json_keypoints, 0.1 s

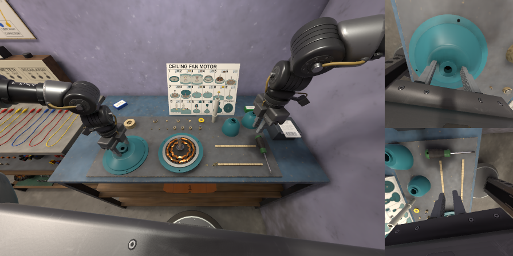R 471 -213 210, 1 0 -100, -96 -27 -1, 19. L 410 367 62, 0 0 -100, 100 -7 0, 58. Base. Head 6 50. Camera 127 8 587, 64 6 -77, 10 -100 0
{"right": {"points": [470.8, -213.2, 329.6, 490.3, -207.7, 209.7, 452.6, -218.4, 209.5]}, "left": {"points": [410.7, 367.1, 182.3, 449.3, 364.3, 62.2, 371.6, 370.0, 62.4]}, "base": [0.0, 0.0, 0.000], "head": [0.099, 0.872]}

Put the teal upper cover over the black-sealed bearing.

{"right": {"points": [470.9, -213.1, 329.3, 490.3, -207.6, 209.4, 452.7, -218.3, 209.2]}, "left": {"points": [410.8, 367.1, 182.1, 429.5, 365.8, 62.1, 391.7, 368.6, 62.2]}}
